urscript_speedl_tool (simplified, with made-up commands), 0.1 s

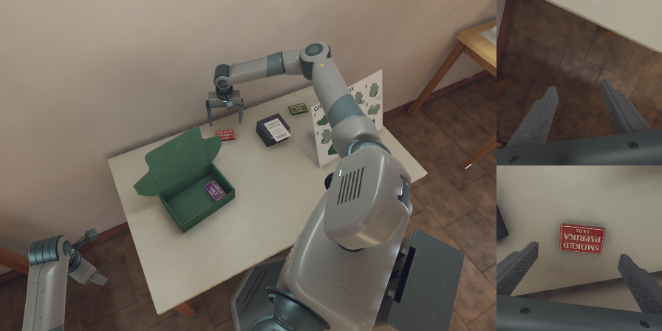R -59 1041 861, 0 100 0, -99 0 -13, 119. L -441 990 191, 0 100 0, 85 0 -52, 64. Base. Camera 1149, 4 85 52, 100 -4 0

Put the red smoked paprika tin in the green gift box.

right: speedl(in_tool([0.006, 0.015, 0.165, 0.00, -0.01, -0.10]), a=5)
right: rq_move(18)
left: speedl(in_tool([0.000, 0.000, 0.000, 0.00, 0.00, 0.00]), a=5)
left: rq_move(127)
set_base([0.000, 0.000, 0.00])
